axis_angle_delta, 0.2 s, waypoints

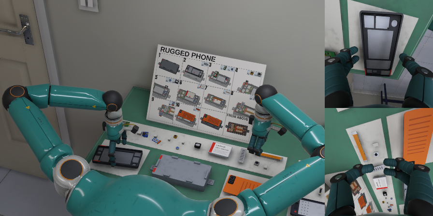R 533 -238 88, 0 0 -100, -98 19 0, 19, tips 0 -19 129, 12 17 130, -12 17 130. L 406 243 42, 0 1 -100, -99 -15 -1, 95, tips 0 57 145, 12 -55 147, -12 -55 147. Base. Camera -754 -376 1331, 72 27 -64, 34 -94 -2

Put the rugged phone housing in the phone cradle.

right position: 0.0 0.0 0.0; gripper: 2.1; thumb: 0.0 0.0 0.1; index: 0.0 0.2 0.1; middle: 0.0 0.2 0.1
left position: 0.0 0.0 -0.9; rotation: -0.52 -0.85 0.09 0.5; gripper: 9.5; thumb: 0.0 0.0 0.0; index: 0.0 0.0 0.0; middle: 0.0 0.0 0.0
base: 0.0 0.0 0.0
